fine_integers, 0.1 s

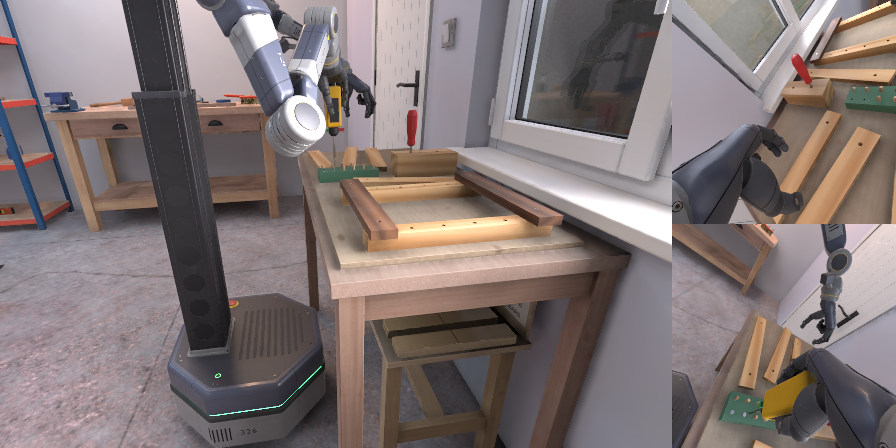R 302 13 976, 5 5 -100, 26 96 6, 36, tips 2 16 123, 21 64 125, 4 69 126, -13 73 122, -27 65 109. L 442 276 938, 0 0 -100, -82 57 0, 60, tips 15 -9 125, 23 -84 126, 6 -84 125, -10 -40 66, -22 -39 59. Base. Camera 167 -1022 1065, 13 91 -39, 99 -15 -2
30158,1299,97623,4104,30647,806,3613,218,1570,12262,2080,6425,12463,425,6941,12551,-1260,7271,12185,-2748,6514,10917,44151,27598,93824,14494,-27857,-39,6050,1520,-892,12459,2324,-8445,12583,638,-8439,12540,-981,-4042,6625,-2165,-3946,5914,0,0,0

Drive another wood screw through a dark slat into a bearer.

29850,1278,97087,4106,30627,810,2142,479,3463,11934,2062,5432,12165,395,6246,12329,-1201,7021,12145,-2742,6525,10917,44123,27578,93839,14494,-27858,-34,6092,1525,-901,12460,2322,-8464,12583,635,-8457,12543,-981,-4045,6639,-2150,-3946,5917,-1,4,-3
